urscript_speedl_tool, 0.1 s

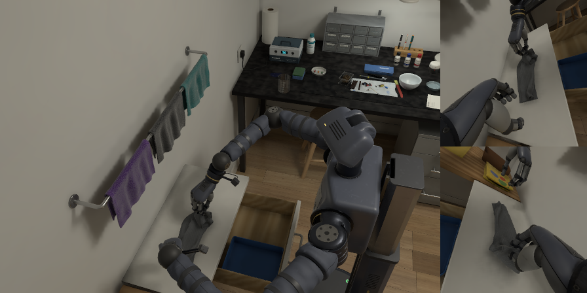R -139 1270 1003, -7 100 -6, -74 -10 -67, 0, tips 16 46 121, 22 59 126, 4 57 125, -13 51 122, -27 54 110. L -213 1210 742, 0 100 1, 20 1 -98, 46, tips 15 -16 124, 21 -77 125, 4 -77 125, -13 -77 122, -27 -79 109. Base. Camera 1458, -4 68 74, 100 6 0

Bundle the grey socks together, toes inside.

speedl(in_tool([-0.001, 0.051, -0.041, 0.17, 0.09, -0.27]), a=5) # right
rq_move(255) # right
set_thumb([0.000, 0.000, 0.000]) # right
set_index([0.000, 0.000, 0.000]) # right
set_middle([0.000, 0.000, 0.000]) # right
set_ring([0.000, 0.000, 0.000]) # right
set_little([0.000, 0.000, 0.000]) # right
speedl(in_tool([0.000, 0.000, 0.000, 0.00, 0.00, 0.00]), a=5) # left
rq_move(133) # left
set_thumb([0.000, 0.000, 0.000]) # left
set_index([0.000, 0.000, 0.000]) # left
set_middle([0.000, 0.000, 0.000]) # left
set_ring([0.000, 0.000, 0.000]) # left
set_little([0.000, 0.000, 0.000]) # left
set_base([0.000, 0.000, 0.00])
